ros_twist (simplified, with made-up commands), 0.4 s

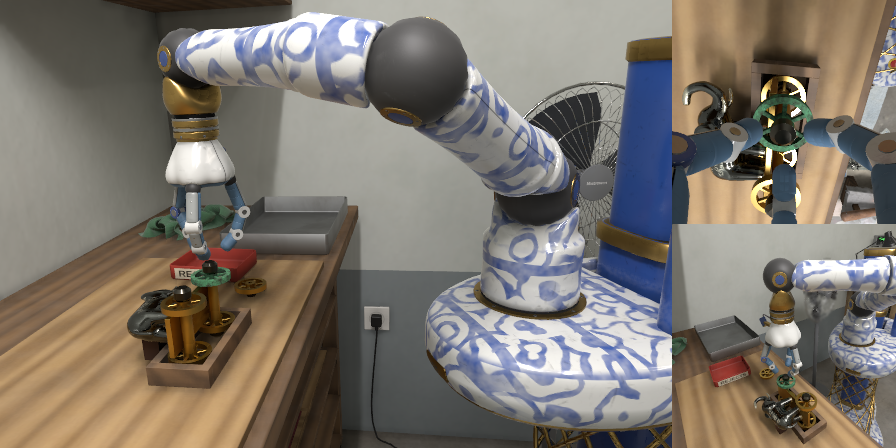R 519 -96 155, 0 0 -100, -67 74 0, 34, tips 0 -26 146, 21 12 146, -21 12 146. Base. Camera 512 614 378, -24 -93 -28, -97 26 -3

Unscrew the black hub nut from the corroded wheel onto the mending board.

twist: {linear: {x: 0.003, y: 0.007, z: -0.054}, angular: {x: 0.00, y: 0.00, z: 0.07}}
gripper: {position: 0.032}
thumb: {thumb_x: 0.000, thumb_y: -0.009, thumb_z: 0.005}
index: {index_x: 0.016, index_y: 0.011, index_z: 0.009}
middle: {middle_x: -0.017, middle_y: 0.008, middle_z: 0.009}
cmd_vel: {linear: {x: 0.000, y: 0.000}, angular: {z: 0.000}}
